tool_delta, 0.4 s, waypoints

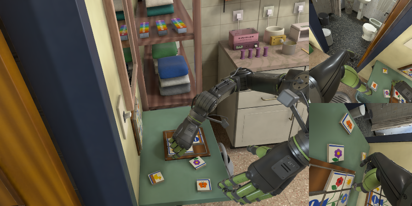R 5 682 712, -50 81 32, -37 14 -92, 37, tips 15 11 125, 15 83 125, 7 43 74, -10 41 66, -22 39 59. L 139 453 396, -37 66 65, 69 -27 67, 96, tips 15 12 123, 21 -106 124, 4 -106 125, -13 -107 122, -28 -104 102. Base. Camera 738, -7 54 84, 99 12 0

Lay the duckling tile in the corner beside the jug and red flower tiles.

R471567507525504550499t500500500i500500500m500500500r500500500l500500500 L500500499500500500500 B500500500
